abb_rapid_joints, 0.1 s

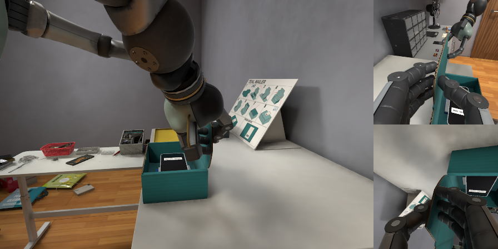R joints 99 50 -124 102 -15 6 -28, 629 -129 155, 39 62 -68, -92 27 -28, 0, tips 0 -8 145, 23 9 146, 0 9 146, -23 8 146. L joints 72 54 -87 90 -19 36 148, 631 101 246, 21 -93 -30, -98 -19 -8, 0, tips 0 11 145, 23 -6 147, 0 -6 147, -23 -6 146. Torso joints 819. Base. Camera 538 -509 269, 12 97 -22, 99 -12 -1
T_ROB_R: MoveAbsJ [98.5,50.0,-124.3,101.5,-15.0,5.5,-27.9], vmax, fine, tool0;
T_ROB_R: g_MoveTo 0.0;
T_ROB_R: Set_thumb [0.0,-8.4,144.8];
T_ROB_R: Set_index [23.0,8.7,146.2];
T_ROB_R: Set_middle [0.0,8.5,146.1];
T_ROB_R: Set_ring [-23.0,8.4,146.5];
T_ROB_L: MoveAbsJ [72.4,54.4,-86.9,90.1,-19.0,35.9,148.1], vmax, fine, tool0;
T_ROB_L: g_MoveTo 0.0;
T_ROB_L: Set_thumb [0.0,10.7,144.7];
T_ROB_L: Set_index [23.0,-6.1,146.7];
T_ROB_L: Set_middle [0.0,-5.9,146.8];
T_ROB_L: Set_ring [-23.0,-6.0,146.5];
Set_torso [818.5];
Set_base [0.0,0.0,0.0];

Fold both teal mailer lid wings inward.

T_ROB_R: MoveAbsJ [98.6,50.1,-124.3,101.6,-15.0,5.4,-27.9], vmax, fine, tool0;
T_ROB_R: Set_thumb [0.0,19.0,126.8];
T_ROB_R: Set_index [23.0,-6.7,139.1];
T_ROB_R: Set_middle [0.0,-6.4,139.2];
T_ROB_R: Set_ring [-23.0,-6.5,139.3];
T_ROB_L: MoveAbsJ [72.4,54.4,-86.9,90.3,-18.9,35.8,147.9], vmax, fine, tool0;
T_ROB_L: Set_thumb [0.0,-17.8,127.0];
T_ROB_L: Set_index [23.0,10.3,138.0];
T_ROB_L: Set_middle [0.0,7.8,139.2];
T_ROB_L: Set_ring [-23.0,6.8,138.9];
Set_base [-0.1,0.0,0.0];
